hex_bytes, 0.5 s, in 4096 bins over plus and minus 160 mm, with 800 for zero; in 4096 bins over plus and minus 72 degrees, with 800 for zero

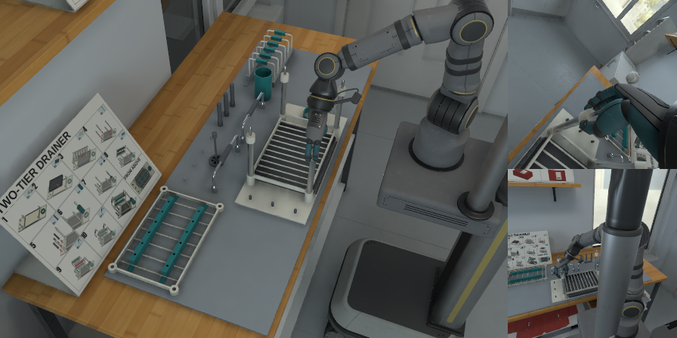R 151 942 910, 1 100 1, -39 1 -92, 17, tips 13 24 104, 20 53 105, 5 54 105. Base. Camera 1141, 0 74 67, 100 0 0

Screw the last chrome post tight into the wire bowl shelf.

8028067F47F4807C1EFB48008117F27F47E97F47F97E77F3800800800
